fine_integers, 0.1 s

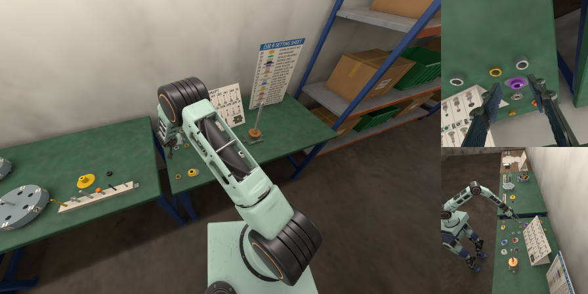R 603 367 98, 57 9 -82, -16 99 -1, 50. Base. Camera -4 131 804, 62 -4 -78, -6 -100 0
60323,36720,9775,-2085,25239,549,4957,0,0,0

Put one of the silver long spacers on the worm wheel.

61047,38882,8175,-2160,25219,693,4957,1,-1,0
